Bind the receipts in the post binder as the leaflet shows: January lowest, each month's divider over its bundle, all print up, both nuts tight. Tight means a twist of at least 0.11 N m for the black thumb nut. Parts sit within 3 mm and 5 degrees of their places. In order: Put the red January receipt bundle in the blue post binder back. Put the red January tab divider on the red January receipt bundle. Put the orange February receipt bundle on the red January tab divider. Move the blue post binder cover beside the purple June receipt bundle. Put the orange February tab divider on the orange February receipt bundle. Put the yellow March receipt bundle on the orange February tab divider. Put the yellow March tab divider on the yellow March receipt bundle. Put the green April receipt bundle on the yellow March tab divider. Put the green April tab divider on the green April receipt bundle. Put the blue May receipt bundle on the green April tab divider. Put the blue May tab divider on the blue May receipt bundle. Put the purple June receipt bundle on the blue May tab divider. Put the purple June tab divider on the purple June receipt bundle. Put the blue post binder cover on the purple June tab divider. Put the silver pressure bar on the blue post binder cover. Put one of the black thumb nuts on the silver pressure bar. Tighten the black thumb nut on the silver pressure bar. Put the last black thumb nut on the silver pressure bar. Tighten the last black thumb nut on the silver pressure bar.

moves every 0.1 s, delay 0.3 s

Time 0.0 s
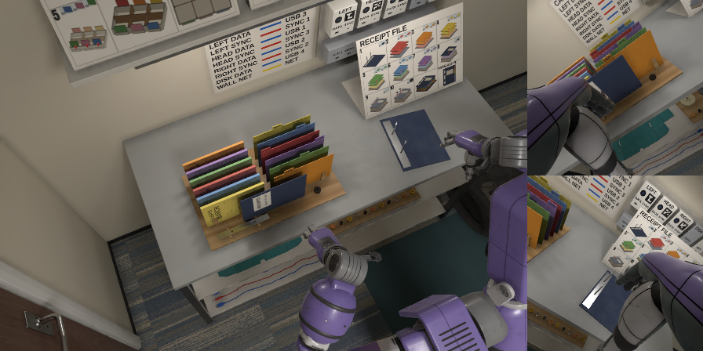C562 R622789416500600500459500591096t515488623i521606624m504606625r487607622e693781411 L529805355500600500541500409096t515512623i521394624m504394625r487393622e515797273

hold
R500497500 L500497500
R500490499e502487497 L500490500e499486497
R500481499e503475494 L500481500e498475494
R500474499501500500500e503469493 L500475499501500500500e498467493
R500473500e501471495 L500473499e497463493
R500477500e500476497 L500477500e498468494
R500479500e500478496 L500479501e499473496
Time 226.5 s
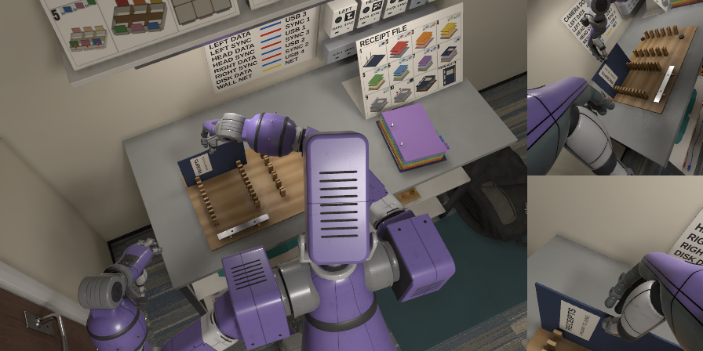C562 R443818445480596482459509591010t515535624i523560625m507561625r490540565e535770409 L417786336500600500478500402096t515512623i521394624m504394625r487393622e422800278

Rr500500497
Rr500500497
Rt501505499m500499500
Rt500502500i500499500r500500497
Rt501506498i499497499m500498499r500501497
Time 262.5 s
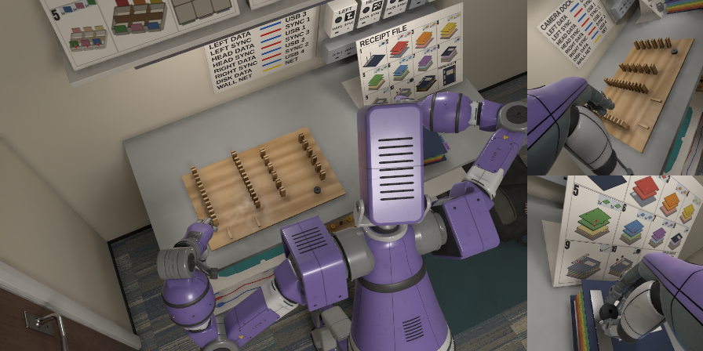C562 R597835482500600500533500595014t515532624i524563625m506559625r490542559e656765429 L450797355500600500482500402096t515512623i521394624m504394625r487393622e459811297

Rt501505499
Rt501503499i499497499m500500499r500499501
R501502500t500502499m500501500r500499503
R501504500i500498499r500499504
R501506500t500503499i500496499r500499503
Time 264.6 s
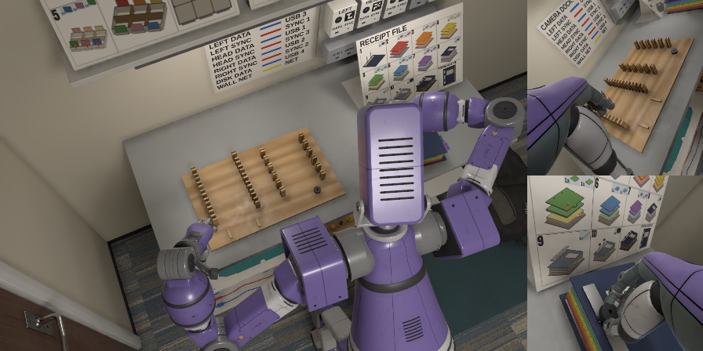C562 R598839481499600500568501573011t514533624i525562625m506556623r490543556e647766435 L450797354500600500482500402096t515512623i521394624m504394625r487393622e459811297

R500501501500555500500t506509498e469500512
R500501502500555500500t506508498i499496499m500503501e473501509
R501501502500554499500t506507498r500499501e479505506
R501501502500555499500t505506499i499497499m500503501
R502501502500554500500i499496499r500499502
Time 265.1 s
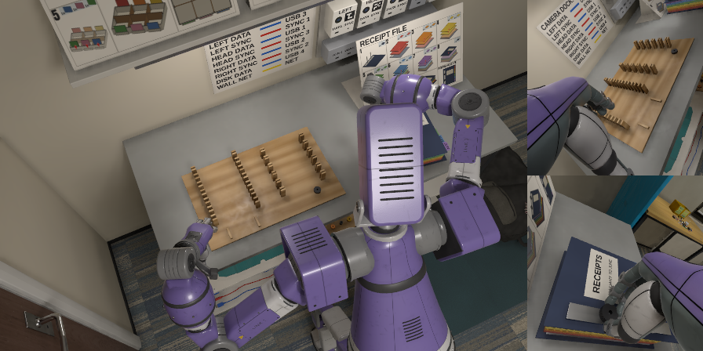C562 R597839481499600500599501484013t513532624i524562625m506557624r490544556e628768443 L450797355500600500482500402096t515512623i521394624m504394625r487393622e459811297

R502501502500554501500t506509498i499495498m500499500
R502501502500554500500t506511497m500497499r499500500
R503501502500554500500e514505497
R503501502500554500500t506511497
R504501501500554500500t506513496i499493498r500501499
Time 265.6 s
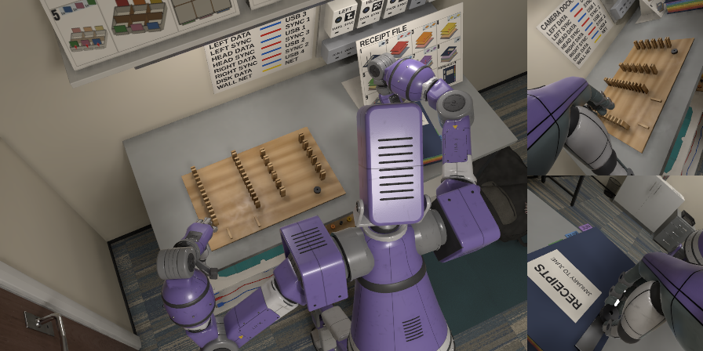C562 R596839481500600500541500409015t513531624i524562625m506560625r490542557e621773445 L450797355500600500482500402096t515512623i521394624m504394625r487393622e459811297

R504501501500554501500t506514496i499492498m500496498
R504501501500554501500t506515496i498491498m500495498
R504501500500554501500i498491497
R504501499500555500500
R504501499500554501500t506512496i499492497m500496498
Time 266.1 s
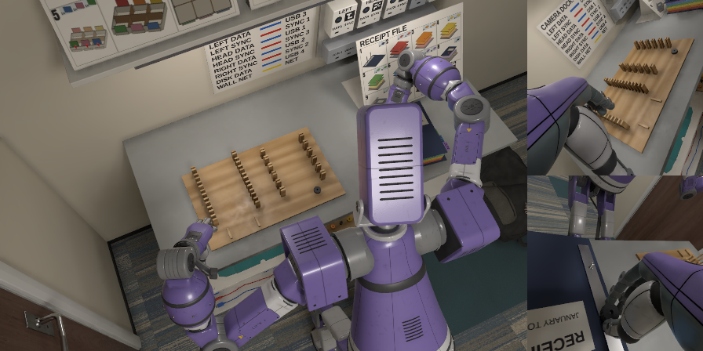C562 R596839482500600500447501415014t514532624i524563625m506560625r489543556e635775441 L450797355500600500482500402096t515512623i521394624m504394625r487393622e459812297

R504501499500555501500t506511497i499492498
R503500498500543501500t505510497m500497499
R501500498500521502500t504511497i498489497m500495499
Rm500495498
Rt503511497
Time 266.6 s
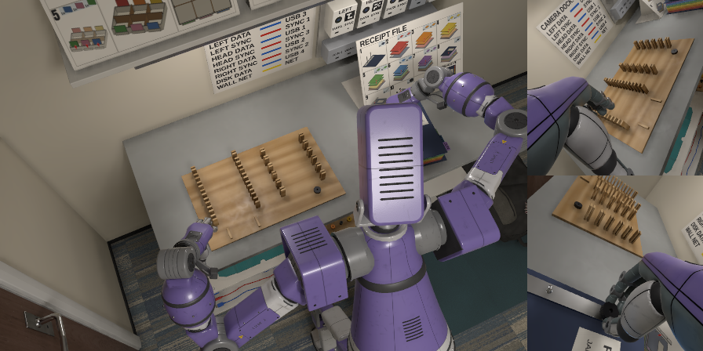C562 R597839483501600500400501498013t516534624i524564625m506560624r489544556e659773427 L450797355500600500482500402096t515512623i521394624m504394625r487393622e459812297

Rt503510497i499492498m500497499
R501501498500498500500t501505499i500496499m500499500
R500501497500494499500t500501500i500501500m500500501
R500501497500481499500t500499500m500501500
R500501497500462499500t501498500i500501500m500501500
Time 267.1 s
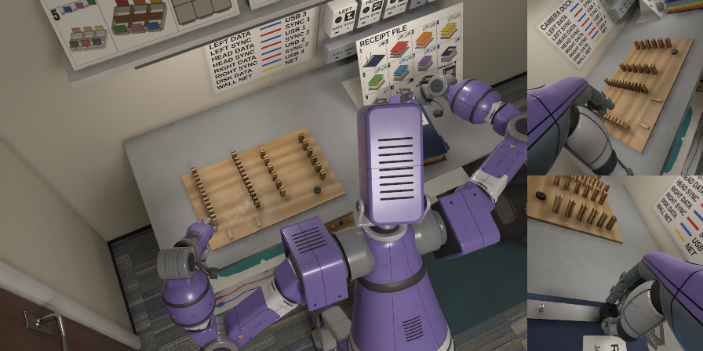C562 R597839483499600500401499516013t516533624i523564625m506559625r489544556e663773424 L450797355500600500482500402096t515512623i521394624m504394625r487393622e459811297

R499502497500448500500t501498500i500501500m500502499
R499501497500445500500t500497500i500502500m500502499e459504533
R500501498500445500500t500495500i500504500m500506500r500498504
R500500499500445499500t499496500i500502500m500506500r501497506
R500500500500445499500i500500499m500505500r501497507
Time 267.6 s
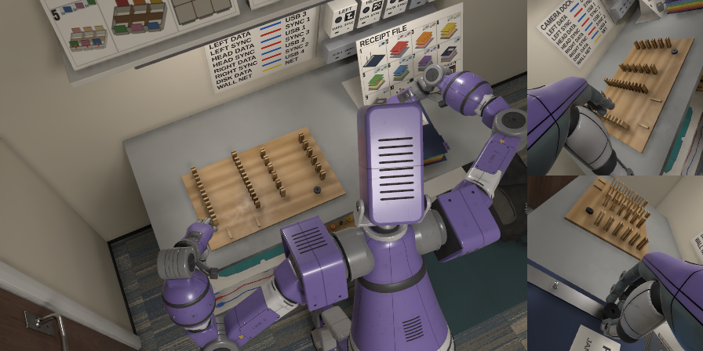C562 R597839482500600500405500468018t516531624i523566626m506562626r489544556e654774431 L450797355500600500482500402096t515512623i521394624m504394625r487393622e459811297

R499500500500446499500m500501500r500499505
R499500500500446499500i500499500r500500504e463495513
R500500500500444499500
R500499500501444499500
R500500500501445499500r500500501
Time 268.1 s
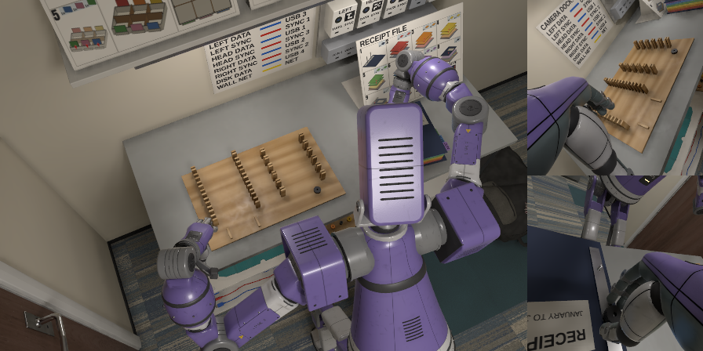C562 R597839482499600500467500405027t516526624i523568625m506569625r490540562e630776443 L450797355500600500482500402096t515512623i521394624m504394625r487393622e459811297

R500499501501444499500
R500500501500444499500
R500500500500445500500e511482496
R500500500500446500500
R500499500500446500500
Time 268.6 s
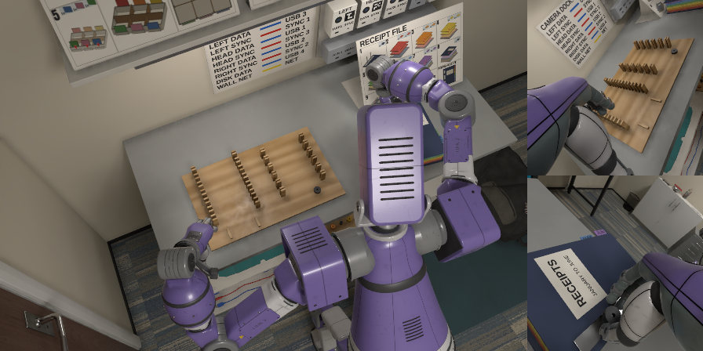C562 R597839481500600500571500430027t515526625i523568626m506568625r490540566e622771445 L450797355500600500482500402096t515512623i521394624m504394625r487393622e459811297

R500500500500446500500
R500500500500445500500
R500500499500444500500
R500500499500445501500e543503476
R500500499500446501500e545512472
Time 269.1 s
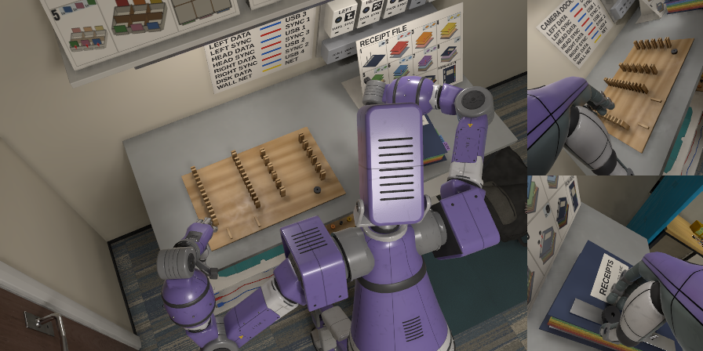C562 R597839482500600500597500523027t515526625i523568626m506568625r490540566e632764441 L450797355500600500482500402096t515512623i521394624m504394625r487393622e459811297

R500500500501458500500e539515474
R501500500501479500500
hold
hold
hold
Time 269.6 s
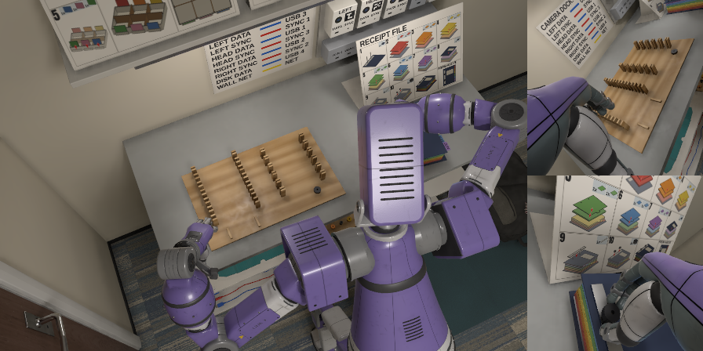C562 R597839481501600500537500593027t515526625i523568626m506568625r490540566e654766431 L450797355500600500482500402096t515512623i521394624m504394625r487393622e459812297

hold
hold
R501501501
hold
hold
hold
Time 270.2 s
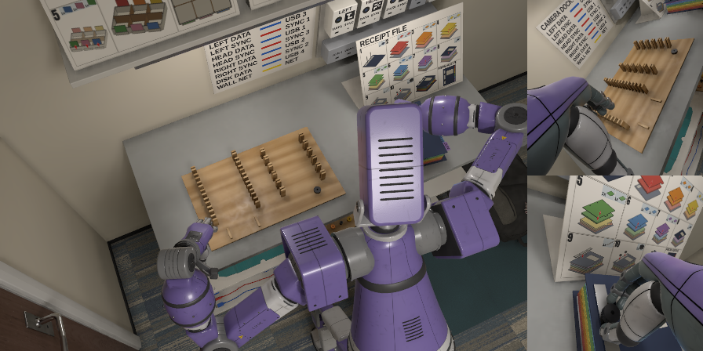C562 R597839481500600500532500595027t515526625i523568626m506568625r490540566e656767430 L450797355500600500482500402096t515512623i521394624m504394625r487393622e459812297

Rt500505500i500494500m500495500
hold
Rt500505500i500494500m500495500
Rt500503499i500498499m500499499
Rt501516495i499492497m500494497r500500498
Rt503528489i498487495m499489495r500500497
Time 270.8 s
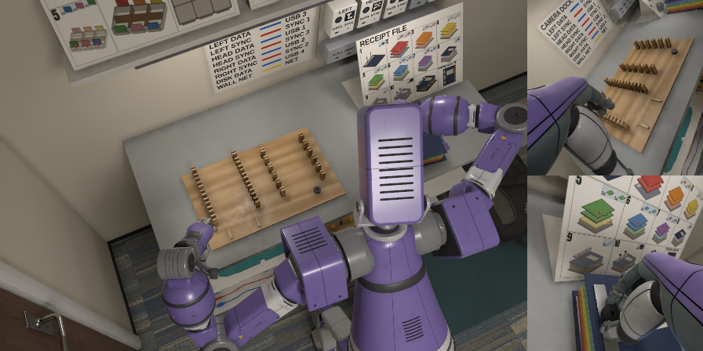C562 R597839482500600500533500595019t515529625i523563626m506564625r490540566e656767430 L450797355500600500482500402096t515512623i521394624m504394625r487393622e459812297

R500500500500512500500t503531487i498485495m499488495
R500500501500534500500t504531486i497483493m500489495r500500497
R500500501500551500500t504530487i497483494m500491496r500500497
R501499501500556500500t505527489i497485495
R501499501500557500500t506525490i498487495m499493497r500500497e460503523
R501500501500558499500t506522492i499489496m500495498
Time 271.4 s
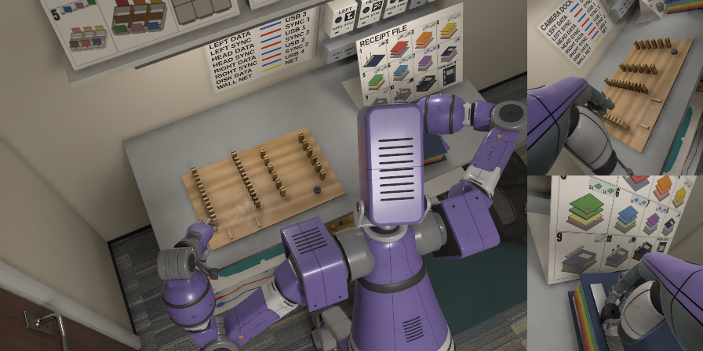C562 R597839481500600500553500585013t514533624i524562625m506559623r490541563e651767433 L450797354500600500482500402096t515512623i521394624m504394625r487393622e459812297

R501500501499557499500t506518494i499492497m500497499r500501497e465502515
R501500501499557500500t506515495i499493498m501498499e467497512
R502500501500556499500t506513496i499494498m500499500r500501498
R502500501500556499500t506512497r500501498e481508506
R502500500500558500500t506515496i499493498m500497499
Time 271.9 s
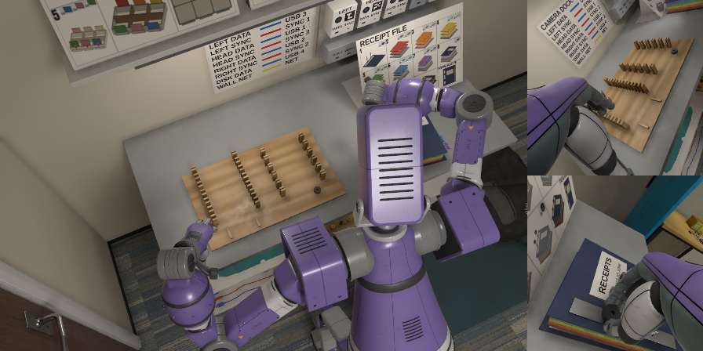C562 R597839481499600500600501498013t513532624i524561625m506559623r490541559e630769443 L450797355500600500482500402096t515512623i521394624m504394625r487393622e459811297

R502500500500557500500t506518494i498492497m500496498r500501499
R503500500500557500500t507519494
R503500500500556500500t507518494
R503500500500557500500t507519493i499491497m500496498
R503500499499557500500t507521493i499490497m500495498
